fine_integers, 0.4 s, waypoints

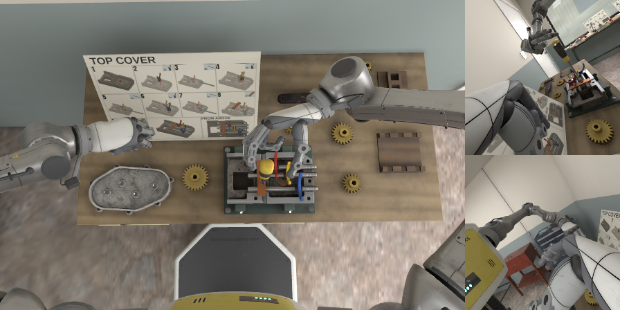R 378 -80 332, -91 25 -32, 23 97 10, 65, tips 12 10 134, 26 91 135, 7 92 135, -11 44 71. L 460 210 195, 7 -33 -94, -31 89 -34, 0, tips 22 -48 87, 19 -51 134, 6 -47 80, -11 -43 72. Base. Camera 273 -6 1051, 18 1 -98, -1 -100 -1
37788,-7999,33199,-1526,-19019,-2470,6495,1200,1018,13359,2568,9097,13505,667,9169,13496,-1078,4362,7121,45952,20957,19500,-4953,30362,-5348,0,2249,-4769,8685,1896,-5137,13445,648,-4714,8004,-1108,-4322,7153,0,0,0

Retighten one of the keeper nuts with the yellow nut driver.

37689,-8055,29828,-2924,-15580,-2880,6552,1171,1070,13356,2567,9045,13491,668,9242,13468,-1078,4361,7130,45876,20933,19531,-4950,30365,-5350,0,2244,-4785,8736,1893,-5153,13472,650,-4716,8035,-1109,-4323,7144,-10,-16,-1
